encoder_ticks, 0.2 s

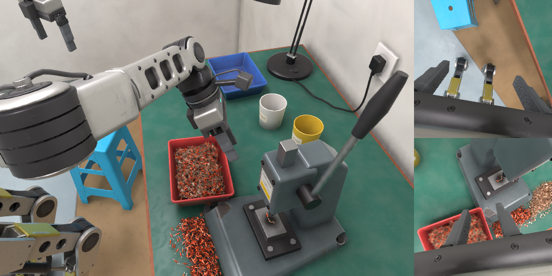R joints -11 112 -3 102 -100 78 -107, 371 -562 200, 3 -47 -88, -81 -52 25, 44. L joints 101 14 -83 93 101 -99 81, 403 -3 265, 0 0 -100, 0 -100 0, 110. Torso joints 361. Camera 1 -765 688, 55 39 -74, 55 -83 -3
1919,3317,2019,3214,909,2933,830,44,3200,2205,1106,3104,3203,920,2965,110,361

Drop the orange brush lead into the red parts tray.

1819,3327,2048,3190,856,2921,994,33,3200,2205,1105,3103,3203,920,2964,110,361
